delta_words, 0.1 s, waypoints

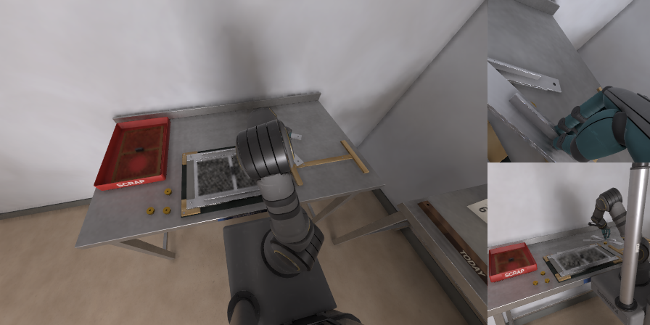R 176 555 514, 6 100 1, 88 -6 47, 0, tips 13 34 104, 21 43 106, 5 44 105. Base. Head -12 54. Camera 629, 0 81 58, 100 0 0

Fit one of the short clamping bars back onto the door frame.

R left 29 near 55 tipaway 1 cw 12 tipright 1t508541469i492476487m498481487 B500500500 E495499
